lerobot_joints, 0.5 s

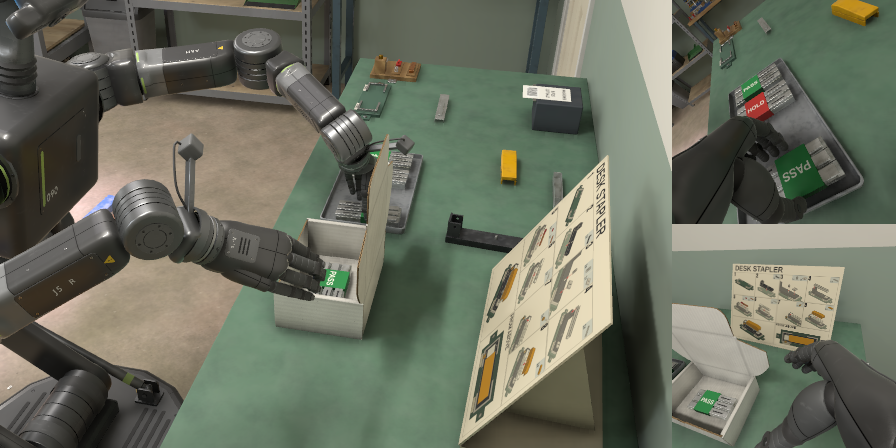R joints 100 65 -67 97 100 -61 46, 565 -235 230, 0 64 -77, 100 0 0, 96, tips 15 -12 123, 21 106 124, 4 106 125, -13 107 122, -28 104 102. L joints 107 26 -104 74 72 -103 139, 613 245 32, 11 -6 -99, 3 -100 6, 60, tips 15 -9 124, 21 -84 125, 4 -84 125, -13 -85 121, -27 -86 109. Torso joints 172. Base. Camera 819 -1027 845, -18 81 -56, 98 22 1
{"right_j1.pos": 99.8, "right_j2.pos": 64.5, "right_j3.pos": -66.6, "right_j4.pos": 97.1, "right_j5.pos": 99.6, "right_j6.pos": -60.9, "right_j7.pos": 46.5, "right_grip.pos": 100, "right_thumb_x.pos": 15.0, "right_thumb_y.pos": -12.1, "right_thumb_z.pos": 123.1, "right_index_x.pos": 21.1, "right_index_y.pos": 105.7, "right_index_z.pos": 124.2, "right_middle_x.pos": 4.0, "right_middle_y.pos": 106.4, "right_middle_z.pos": 125.3, "right_ring_x.pos": -12.5, "right_ring_y.pos": 106.7, "right_ring_z.pos": 121.6, "right_little_x.pos": -28.1, "right_little_y.pos": 104.4, "right_little_z.pos": 102.2, "left_j1.pos": 106.8, "left_j2.pos": 26.3, "left_j3.pos": -103.7, "left_j4.pos": 74.1, "left_j5.pos": 72.2, "left_j6.pos": -103.3, "left_j7.pos": 139.1, "left_grip.pos": 62, "left_thumb_x.pos": 15.2, "left_thumb_y.pos": -9.4, "left_thumb_z.pos": 124.1, "left_index_x.pos": 20.7, "left_index_y.pos": -84.1, "left_index_z.pos": 125.3, "left_middle_x.pos": 3.8, "left_middle_y.pos": -84.3, "left_middle_z.pos": 125.2, "left_ring_x.pos": -12.9, "left_ring_y.pos": -84.7, "left_ring_z.pos": 121.5, "left_little_x.pos": -27.3, "left_little_y.pos": -86.0, "left_little_z.pos": 109.5, "t1.pos": 172.0, "forward.pos": 0.0, "left.pos": 0.0, "turn_left.pos": 0.0}

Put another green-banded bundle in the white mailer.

{"right_j1.pos": 99.8, "right_j2.pos": 64.5, "right_j3.pos": -66.6, "right_j4.pos": 97.1, "right_j5.pos": 99.6, "right_j6.pos": -60.9, "right_j7.pos": 46.5, "right_grip.pos": 100, "right_thumb_x.pos": 14.9, "right_thumb_y.pos": -12.0, "right_thumb_z.pos": 123.1, "right_index_x.pos": 21.1, "right_index_y.pos": 105.6, "right_index_z.pos": 124.3, "right_middle_x.pos": 3.9, "right_middle_y.pos": 106.3, "right_middle_z.pos": 125.3, "right_ring_x.pos": -12.6, "right_ring_y.pos": 106.7, "right_ring_z.pos": 121.6, "right_little_x.pos": -28.2, "right_little_y.pos": 104.3, "right_little_z.pos": 102.2, "left_j1.pos": 106.0, "left_j2.pos": 26.7, "left_j3.pos": -103.8, "left_j4.pos": 74.3, "left_j5.pos": 71.7, "left_j6.pos": -102.6, "left_j7.pos": 139.2, "left_grip.pos": 62, "left_thumb_x.pos": 15.3, "left_thumb_y.pos": -9.3, "left_thumb_z.pos": 124.0, "left_index_x.pos": 20.6, "left_index_y.pos": -84.1, "left_index_z.pos": 125.3, "left_middle_x.pos": 3.8, "left_middle_y.pos": -84.2, "left_middle_z.pos": 125.1, "left_ring_x.pos": -12.9, "left_ring_y.pos": -84.7, "left_ring_z.pos": 121.5, "left_little_x.pos": -27.3, "left_little_y.pos": -86.1, "left_little_z.pos": 109.4, "t1.pos": 172.0, "forward.pos": -0.1, "left.pos": -0.1, "turn_left.pos": 0.0}
